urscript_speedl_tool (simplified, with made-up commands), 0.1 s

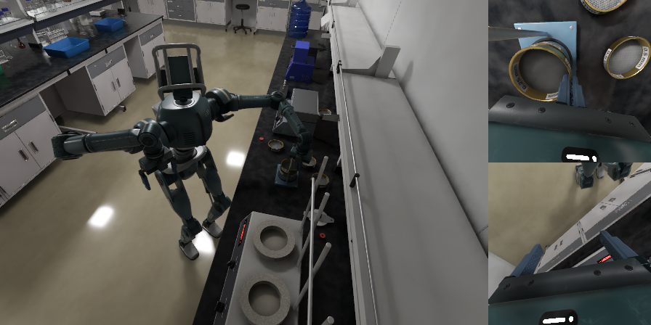R -291 727 669, 0 100 0, 67 0 74, 110. L 337 973 998, 1 100 0, 89 -1 -46, 3. Base. Camera 1070, 3 69 73, 100 -4 0

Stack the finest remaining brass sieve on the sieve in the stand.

right: speedl(in_tool([0.000, 0.000, 0.000, 0.00, 0.00, 0.00]), a=5)
right: rq_move(0)
left: speedl(in_tool([-0.001, 0.002, 0.034, 0.00, 0.00, 0.00]), a=5)
left: rq_move(255)
set_base([0.000, 0.000, 0.00])
